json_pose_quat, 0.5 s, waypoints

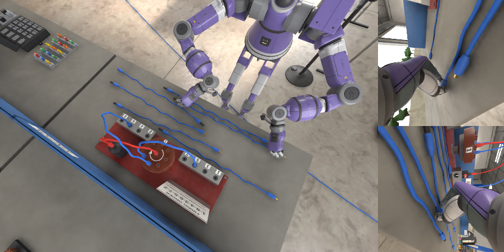R 542 -254 14, -1 -71 -71, 100 -1 0, 5, tips 15 32 124, 16 60 126, 6 43 74, -10 40 66. L 540 338 15, 0 71 -70, -100 0 0, 3, tips 15 -34 125, 16 -60 126, 7 -43 73, -10 -40 65. Base. Camera 947 66 871, -32 -21 -92, -52 85 -1
{"right": {"position": [0.542, -0.254, 0.014], "rotation": [0.269, 0.655, 0.651, -0.272], "gripper": 0.005, "thumb": [0.015, 0.032, 0.124], "index": [0.016, 0.060, 0.126], "middle": [0.006, 0.043, 0.074], "ring": [-0.010, 0.040, 0.066]}, "left": {"position": [0.540, 0.338, 0.015], "rotation": [0.272, -0.651, 0.654, 0.274], "gripper": 0.003, "thumb": [0.015, -0.034, 0.125], "index": [0.016, -0.060, 0.126], "middle": [0.007, -0.043, 0.073], "ring": [-0.010, -0.040, 0.065]}, "base": [0.000, 0.000, 0.000]}

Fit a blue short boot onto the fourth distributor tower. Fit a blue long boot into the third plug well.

{"right": {"position": [0.542, -0.251, 0.030], "rotation": [0.269, 0.657, 0.650, -0.271], "gripper": 0.000, "thumb": [0.018, 0.056, 0.115], "index": [0.020, 0.038, 0.116], "middle": [0.007, 0.044, 0.069], "ring": [-0.010, 0.040, 0.061]}, "left": {"position": [0.539, 0.335, 0.031], "rotation": [0.259, -0.659, 0.656, 0.261], "gripper": 0.000, "thumb": [0.018, -0.059, 0.114], "index": [0.020, -0.035, 0.114], "middle": [0.007, -0.043, 0.067], "ring": [-0.010, -0.040, 0.059]}}
